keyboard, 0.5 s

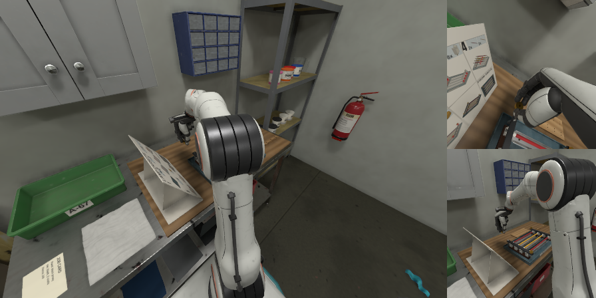R -214 471 682, -2 100 1, -65 -2 76, 16, tips 21 46 176, 34 82 178, 8 84 178, -14 61 79, -31 60 72. Base. Head -42 38. Camera 664, 0 61 79, 100 0 0

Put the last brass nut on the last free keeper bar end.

> d38 f68 w25 q1 x15
